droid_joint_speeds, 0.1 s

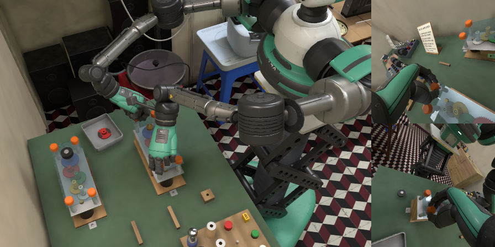R joints 84 30 -89 60 116 -102 -120, 492 -167 156, 0 0 -100, -88 48 0, 14, tips 15 34 123, 23 63 125, 5 63 124, -10 43 56, -22 42 51. L joints 107 8 -120 90 78 -90 138, 488 38 153, -1 2 -100, -56 -83 -1, 14, tips 15 -33 124, 24 -62 125, 6 -64 125, -10 -43 56, -22 -42 51. Torso joints 300. Base. Camera 664 627 1085, -26 -58 -77, -91 41 0

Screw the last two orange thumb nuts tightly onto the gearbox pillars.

[-0.10, -0.09, -0.06, -0.18, -0.02, 0.06, -0.12, 1.00, 0.000, 0.000, 0.000, 0.000, 0.000, 0.000, 0.000, 0.000, 0.000, 0.000, 0.000, 0.000, 0.000, 0.000, 0.000, -0.12, -0.08, -0.06, -0.13, -0.03, 0.07, 0.00, 1.00, 0.000, 0.000, 0.000, 0.000, 0.000, 0.000, 0.000, 0.000, 0.000, 0.000, 0.000, 0.000, 0.000, 0.000, 0.000, 0.052, 0.000, 0.000, 0.00]
